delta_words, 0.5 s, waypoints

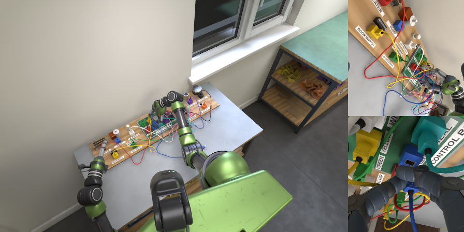R -145 1110 801, -33 89 -30, 87 16 -48, 0, tips 0 -6 144, 12 -2 142, -12 18 149. L -364 967 491, -8 63 78, 14 -76 63, 126, tips 0 75 145, 12 -74 147, -12 -74 147. Base. Camera 1995, -1 79 61, 100 2 0

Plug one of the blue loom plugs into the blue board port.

R away 2 tipaway 0t500515492i500497499m500478492 L right 0t500500500i500500500m500500500 B500500500
